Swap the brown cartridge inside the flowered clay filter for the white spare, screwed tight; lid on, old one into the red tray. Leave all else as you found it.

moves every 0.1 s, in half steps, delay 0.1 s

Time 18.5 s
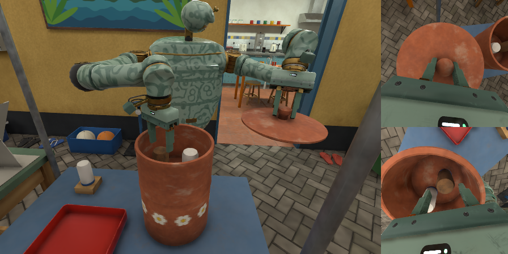C526 R478580375500600500425500567067e415534407 L569554378480587454408500540037e607543459

R499550502500518500500
R499540502500516500500
R499526502500510500500
R499514502
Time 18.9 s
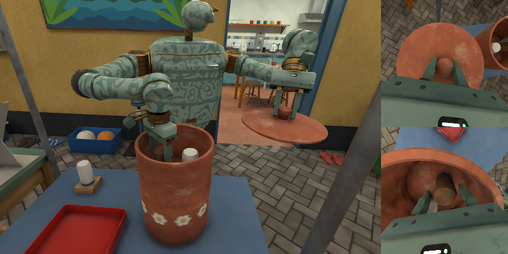C526 R478590375500600500434500575067e414540408 L569554378480587454408500540037e607543459

R499504502499502498500
hold
hold
R501498502500500500460
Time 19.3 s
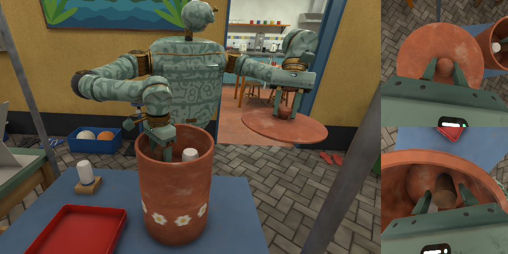C526 R478592375500600500435500576067e414541408 L569554378480587454408500540037e607543459

R501498502500500500460
R499498502500500500460
R499498502500500500490
R499498502500500500490
R501498502500500500490
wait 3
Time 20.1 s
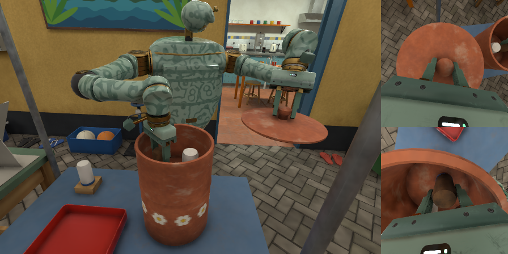C526 R478592375500600500435500576051e414541408 L569554378480587454408500540037e607543459

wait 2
R499498502500454500500
R499498502500406500500
R501498502500388500500e507528502
R501498502500388500500
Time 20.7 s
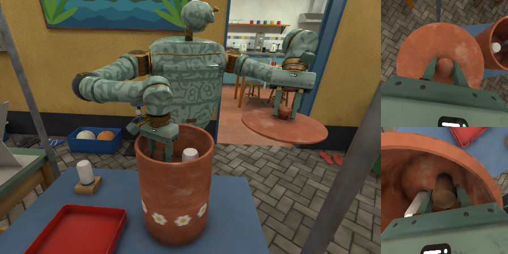C526 R478592375500600500409500541051e414543408 L569554378480587454408500540037e607543459

R501498502500390500500
R501498502500390500500
R501498502500390500500e507530504
R501498502501390498500
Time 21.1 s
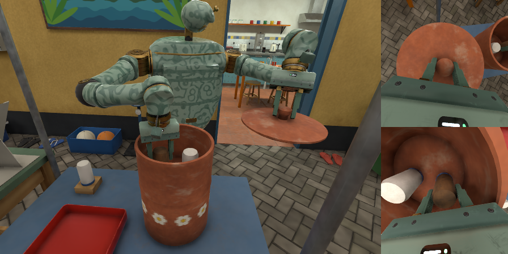C526 R478592375500600500409500459051e415548409 L569554378480587454408500540037e607543459

R501498502501390498500
R501498502501390498500
R501498502502390499500e514530504 L499494502
R501498502502390499500
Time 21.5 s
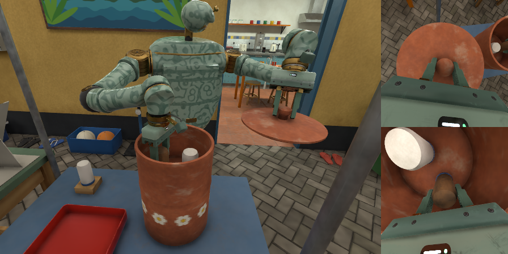C526 R478592375499600500469499405051e417554409 L569554378480587454408500540037e607543459

R501498502501390498500
R501498502501390498500e502506501
R501498502502390499500e500496500
R501498502502390499500e502498499
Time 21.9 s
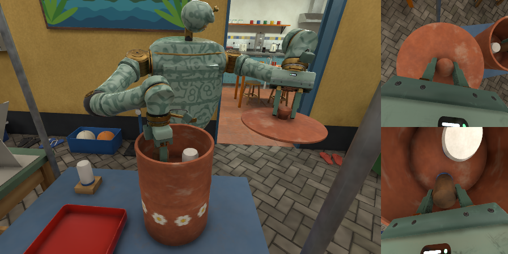C526 R478591375500600499549499413051e419559410 L569554378480587454408500540037e607543459

R501498502502390499500e500498500
R501498502502390499500e499496498
R501498502502390499500e501498498
R501498502502388499500e502500499
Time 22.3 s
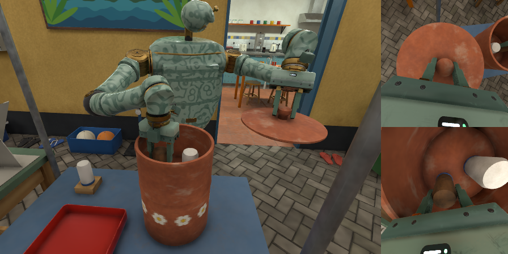C526 R478591375500600499598500478051e419558411 L569554378480587454408500540037e607543459

R501498502502388499500e502498499
R501498502500390500500e501494498
R501498502500390500500
R501498502500390500500e502502499
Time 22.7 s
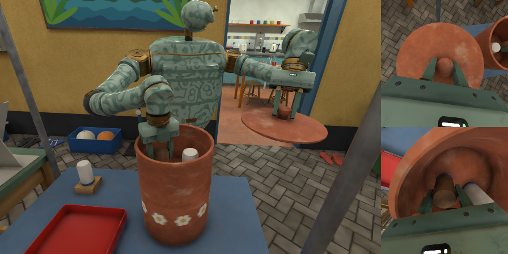C526 R478591375500600499582500558051e419558410 L569554378480587454408500540037e607543459

R501498502500390500500e502498499
R501498502500396500500
R501498502500436500500
R501498502500478500500
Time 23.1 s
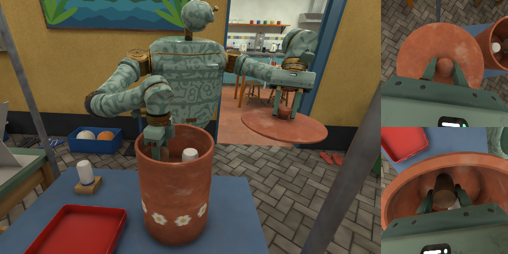C526 R478591375500600500519500598051e419560411 L569554378480587454408500540037e607543459

R501498502500496500500
hold
R501498502500500500514
R501498502500500500510
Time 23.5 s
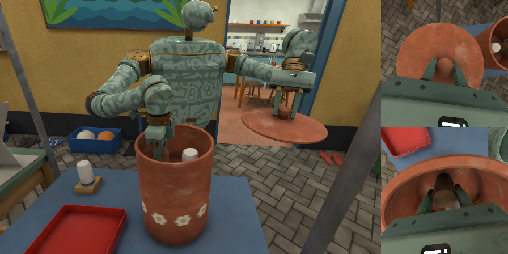C526 R478591375500600500514500599054e420560411 L569554378480587454408500540037e607543459

hold
hold
R499500502500508500500
R499500502500546500500
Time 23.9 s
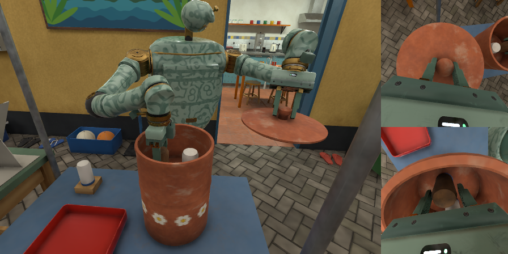C526 R478591375500600500515500599061e420560411 L569554378480587454408500540037e607543459

R499498502500588500500
R499496502500608500500
R498498501500610500500
R498498501500610500500
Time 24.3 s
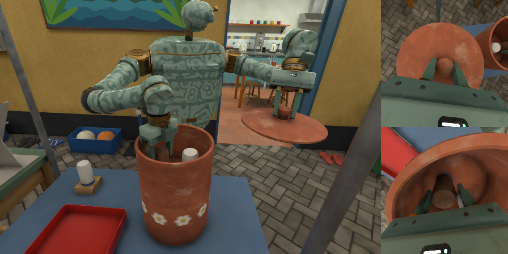C526 R478591375500600500572500570061e418555410 L569554378480587454408500540037e607543459

R499498502500610500500
R499498502500610500500
R499498502500610500500
R499498502501610502500
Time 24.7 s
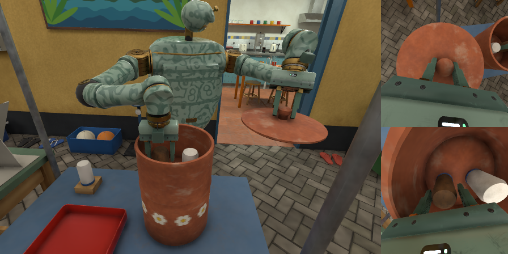C526 R478592375500600500600500493061e415549409 L569554378480587454408500540037e607543459

R499496502501610502500
R499496502498610501500
R499498502498610501500
R498498501500610500500
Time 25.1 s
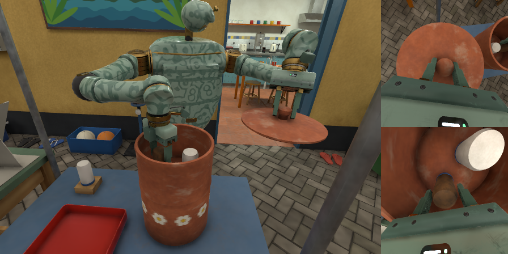C526 R478591375500600500562500422061e414543408 L569554378480587454408500540037e607543459

R498498501500610500500
R499498502500610500500
R499498502500610500500e499484498
R499498502500608500500
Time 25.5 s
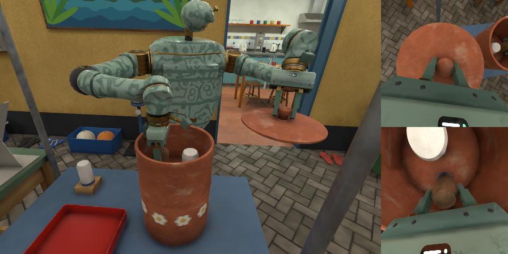C526 R478591375500600500483500401061e414537408 L569554378480587454408500540037e607543459

R499498502500610500500
R499496502500610500500
R499498502500610500500
R501498502500610500500
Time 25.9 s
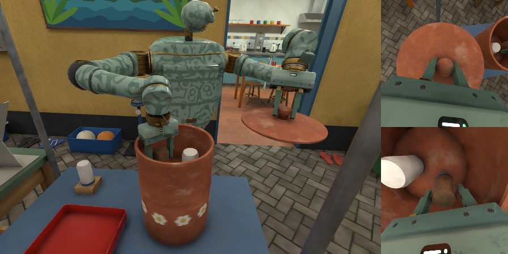C526 R478591375500600500416500446061e413533408 L569554378480587454408500540037e607543459

R501498502500602500500
R498498501500564500500
hold
R499498502
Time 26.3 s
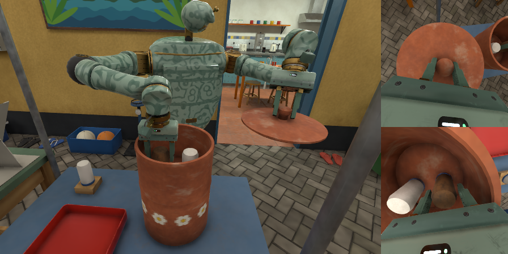C526 R478592375500600501400500503061e414529408 L569554378480587454408500540037e607543459

hold
R501498502498500501460
R501498502498500501460
R499498502500500500460
R499498502500500500490
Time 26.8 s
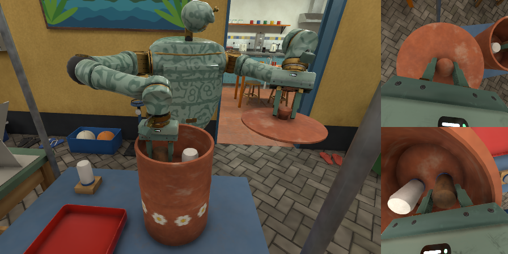C526 R478591375500600500400500503051e414529408 L569554378480587454408500540037e607543459

R499498502500474500490
R499498502500430500490
R499498502500400500500
R499498502500390500500
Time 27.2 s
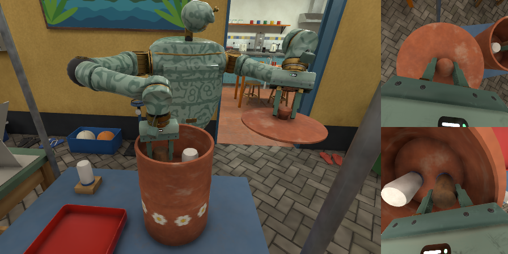C526 R478591375500600500405500469051e414530408 L569554378480587454408500540037e607543459

R499498502500390500500
R499498502500390500500
R499498502500390500500
R499498502502390499500
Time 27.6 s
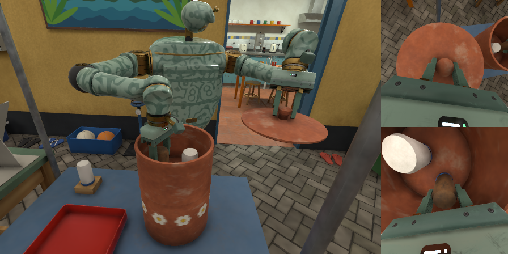C526 R478591375500600500459500409051e413535408 L569554378480587454408500540037e607543459

R499498502502390499500
R499498502502390499500
R499498502502390499500
R499498502502390499500
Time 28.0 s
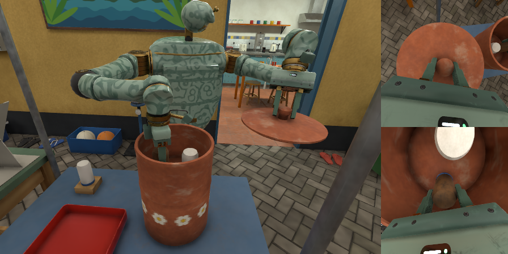C526 R478591375500600499540500408051e414541408 L569554378480587454408500540037e607543459

R499498502502390499500
R499498502502390499500
R499498502502390499500
R499498502502390499500
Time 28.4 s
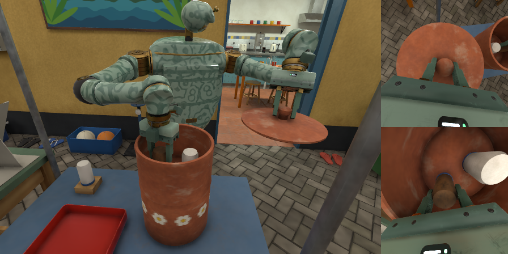C526 R478591375500600499595500468051e414546408 L569554378480587454408500540037e607543459

R499498502502390499500
R499498502500390500500e510532505
R499498502500390500500
R499498502500390500500
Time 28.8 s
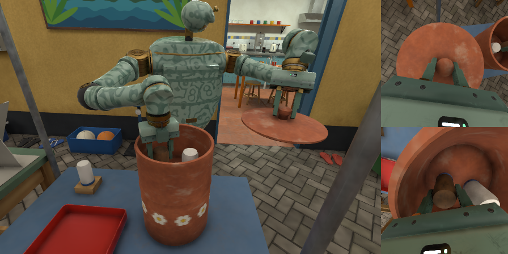C526 R478591375500600500587500549051e416552409 L569554378480587454408500540037e607543459

R499498502500390500500
R499498502500388500500
R499498502500414500500
R499498502500460500500
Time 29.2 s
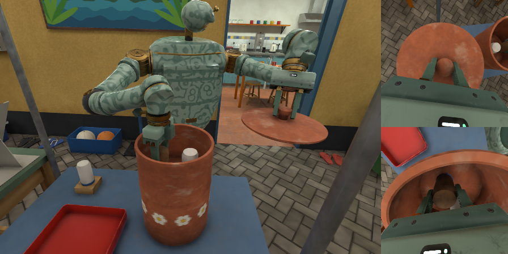C526 R478591375500600500524500597051e418557410 L569554378480587454408500540037e607543459

R499498502502490499500
hold
hold
R499498502500500500515
R499498502500500500510
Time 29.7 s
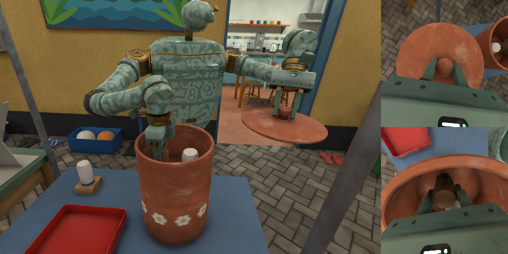C526 R478591375500600500514500599051e419558410 L569554378480587454408500540037e607543459

hold
hold
R501498502502526499500e500500500
R501498502500570500500
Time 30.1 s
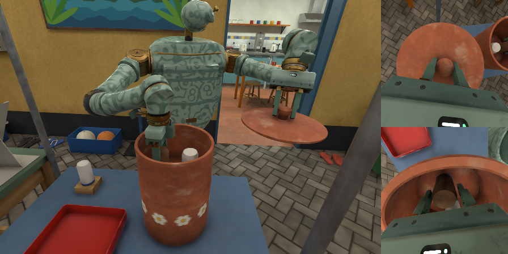C526 R478591375500600500514500599061e419558410 L569554378480587454408500540037e607543459

R499498502500600500500
R499498502500608500500
R499498502500610500500
R498498501498610501500
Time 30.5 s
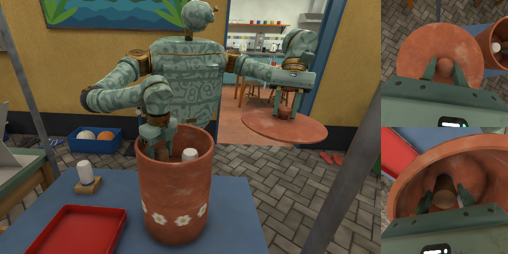C526 R478591375500600500572500570061e417554410 L569554378480587454408500540037e607543459

R499498502498610501500
R499498502500610500500e495478497
R499496502500610500500
R501498502500610500500
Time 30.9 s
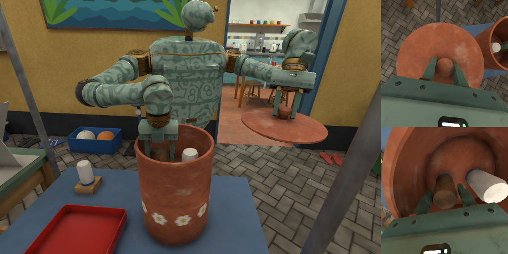C526 R478591375500600500600500494061e415548409 L569554378480587454408500540037e607543459

R501498502500610500500
R499498502500610500500
R499498502500610500500
R499498502500610500500
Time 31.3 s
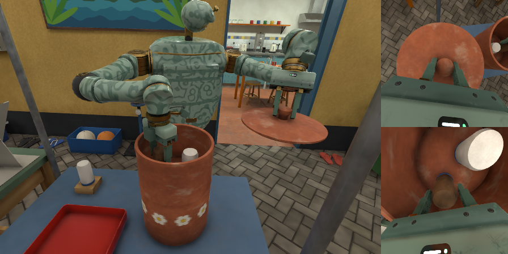C526 R478591375500600500562500422061e414542408 L569554378480587454408500540037e607543459

R498496501500610500500
R499498502500610500500
R499498502500610500500
R499498502500608500500
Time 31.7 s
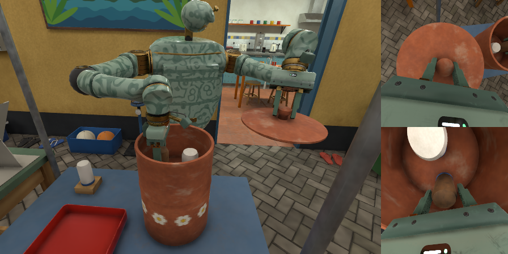C526 R478591375500600500483500401061e413537408 L569554378480587454408500540037e607543459

R499498502500610500500
R501498502500610500500
R501498502500610500500
R499498502500610500500
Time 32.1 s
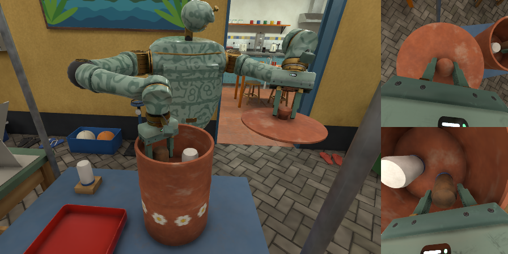C526 R478591375500600500416500446061e414532408 L569554378480587454408500540037e607543459

R498496501500584500500
R498496501500540500500
hold
hold
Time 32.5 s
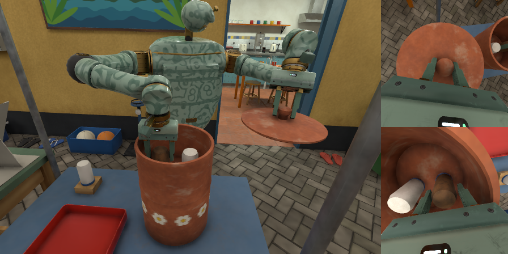C526 R478591375500600500400500502061e414528408 L569554378480587454408500540037e607543459

R501498502500500500460
R501498502500500500460
R499500502500500500460
R499500502500500500490
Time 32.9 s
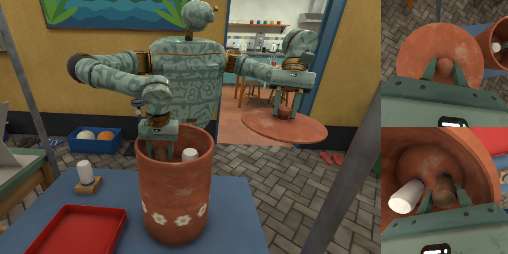C526 R478591375500600500400500503051e414528408 L569554378480587454408500540037e607543459

R499498502500492500490
R499498502500452500490
R499498502500412500500
R499498502500394500500
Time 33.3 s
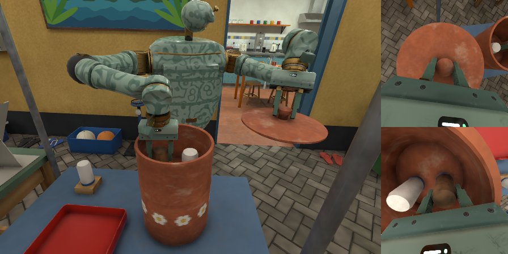C526 R478591375500600500401500487051e414529408 L569554378480587454408500540037e607543459

R499498502500390500500
R499498502500390500500
R499498502500390500500
R499498502502390499500
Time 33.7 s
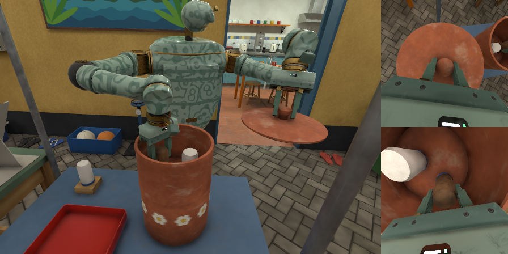C526 R478591375500600500441500419051e414534408 L569554378480587454408500540037e607543459

R499498502502390499500
R499498502502390499500
R499498502502390499500
R499498502502390499500
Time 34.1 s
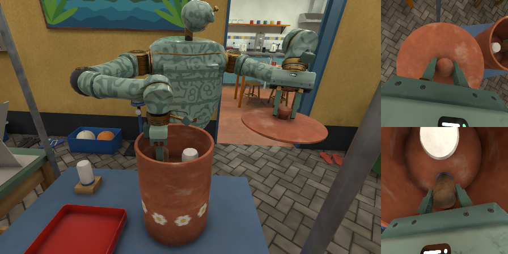C526 R478591375500600499520499402051e414539408 L569554378480587454408500540037e607543459

R499498502502390499500
R499498502502388499500
R499498502502390499500e507530502
R499498502502390499500
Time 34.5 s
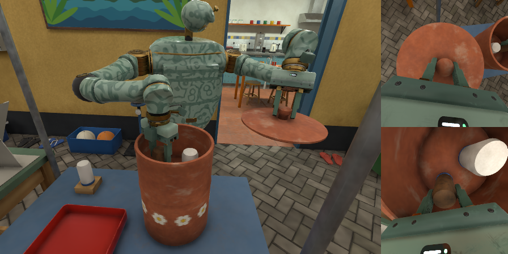C526 R478591375500600499586499450051e414544408 L569554378480587454408500540037e607543459

R499498502502390499500
R499498502502390499500
R499498502502390499500
R501498502502390499500
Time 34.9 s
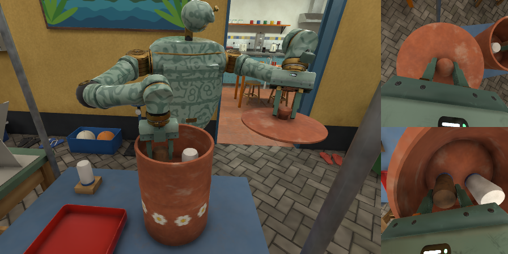C526 R478591375500600499595500530051e415550409 L569554378480587454408500540037e607543459

R501498502500390500500e514530504
R501498502500390500500
R501498502502398499500
R501498502500436500500
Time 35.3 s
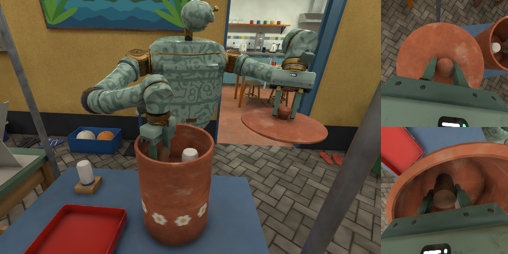C526 R478591375500600500542500591051e418556410 L569554378480587454408500540037e607543459

R501498502500476500500
hold
hold
R501498502502502499514
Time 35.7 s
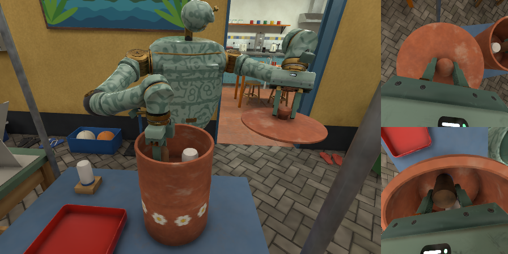C526 R478591375500600500514501599051e419558410 L569554378480587454408500540037e607543459

R501498502502502499510
R499500502500500500500
hold
R499498502500508500500
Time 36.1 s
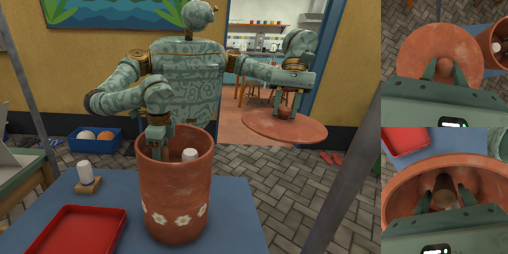C526 R478591375500600500514500599065e419558410 L569554378480587454408500540037e607543459

R499498502500546500500
R499498502500588500500e491482496
R499498502500606500500
R501498502500610500500
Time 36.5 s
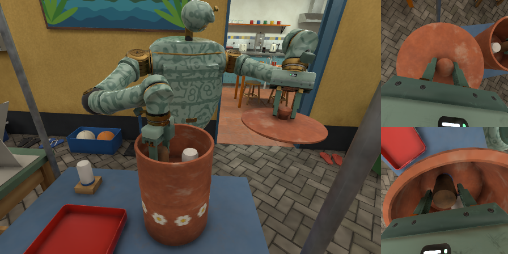C526 R478591375500600500547500588061e418556410 L569554378480587454408500540037e607543459

R498498501498610501500
R498498501498610501500
R499498502500610500500
R499496502500610500500
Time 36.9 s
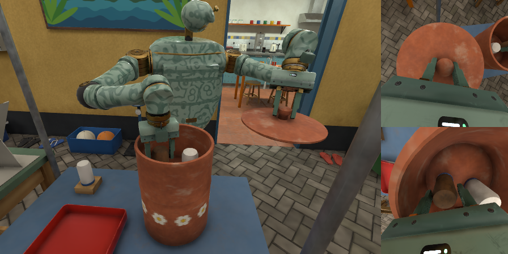C526 R478591375500600499597500525061e415550409 L569554378480587454408500540037e607543459

R501496502500610500500
R501498502500610500500
R499498502500610500500
R499498502500610500500e498482499
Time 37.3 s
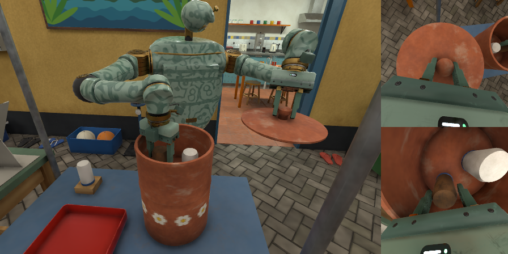C526 R478591375500600500583500445061e414544408 L569554378480587454408500540037e607543459

R499498502500610500500
R499498502501610502500
R499498502501610502500
R499498502500610500500
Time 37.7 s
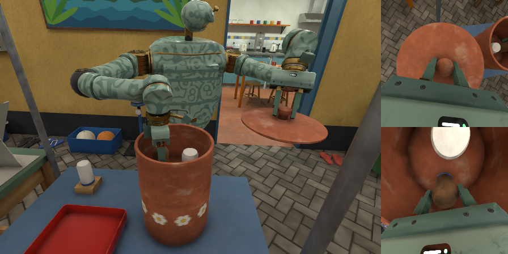C526 R478591375500600500515500401061e414539408 L569554378480587454408500540037e607543459

R498498501500610500500
R498498501498610501500
R501498502498610501500
R501498502500610500500
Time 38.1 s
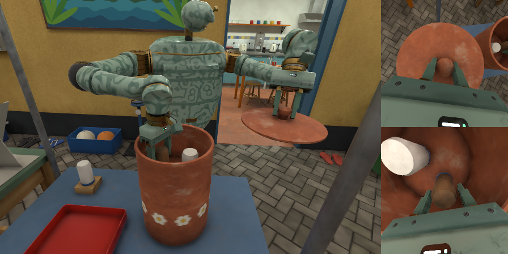C526 R478591375500600500437500423061e414533408 L569554378480587454408500540037e607543459

R499498502500608500500
R499496502500602500500
R499496502500564500500
R499498502500522500500
